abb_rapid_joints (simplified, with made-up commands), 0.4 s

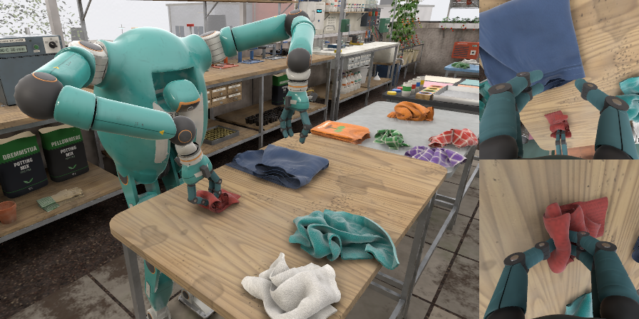R joints 79 59 -88 113 86 -53 -25, 391 -112 834, -1 31 -95, -5 95 31, 8, tips 0 -10 143, 12 15 146, -12 15 145. L joints 103 68 -98 109 -79 71 44, 440 221 952, 0 0 -100, 97 -24 0, 49, tips 0 34 146, 12 -33 147, -12 -32 147. Torso joints 482. Base. Camera 1054 -641 1317, -65 65 -39, 71 71 -1
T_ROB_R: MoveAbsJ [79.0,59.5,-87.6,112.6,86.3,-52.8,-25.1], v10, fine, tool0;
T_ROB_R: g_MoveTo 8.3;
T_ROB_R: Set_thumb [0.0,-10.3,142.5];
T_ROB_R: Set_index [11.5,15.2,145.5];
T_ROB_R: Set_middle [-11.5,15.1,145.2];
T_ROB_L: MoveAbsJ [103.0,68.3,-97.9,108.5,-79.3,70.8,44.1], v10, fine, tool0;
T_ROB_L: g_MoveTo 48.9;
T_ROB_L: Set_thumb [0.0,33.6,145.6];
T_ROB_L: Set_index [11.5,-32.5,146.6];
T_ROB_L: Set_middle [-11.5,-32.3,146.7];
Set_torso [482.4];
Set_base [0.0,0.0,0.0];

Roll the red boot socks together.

T_ROB_R: MoveAbsJ [82.0,57.2,-88.2,112.7,85.4,-57.3,-21.1], v30, fine, tool0;
T_ROB_R: g_MoveTo 0.0;
T_ROB_R: Set_thumb [0.0,7.6,133.2];
T_ROB_R: Set_index [11.5,-2.2,138.5];
T_ROB_R: Set_middle [-11.5,-1.7,138.2];
T_ROB_L: g_MoveTo 49.1;
T_ROB_L: Set_thumb [0.0,33.4,145.6];
T_ROB_L: Set_index [11.5,-32.8,146.6];
T_ROB_L: Set_middle [-11.5,-32.6,146.7];
